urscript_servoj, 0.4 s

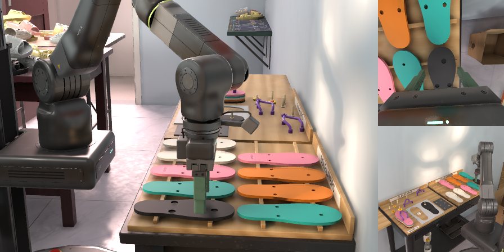R joints 41 51 66 0 63 -41, 471 -446 51, 0 0 -100, -1 -100 0, 82. Torso joints 333. Base. Camera 531 -1320 459, -9 95 -30, 100 9 -1
servoj([0.7183, 0.8921, 1.1463, 0.0022, 1.1055, -0.7102])
rq_move(65)
set_torso([0.333])
set_base([0.000, 0.000, 0.0000])

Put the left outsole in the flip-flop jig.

servoj([0.7210, 0.8960, 1.1411, -0.0005, 1.1036, -0.7112])
set_base([0.000, 0.000, 0.0002])
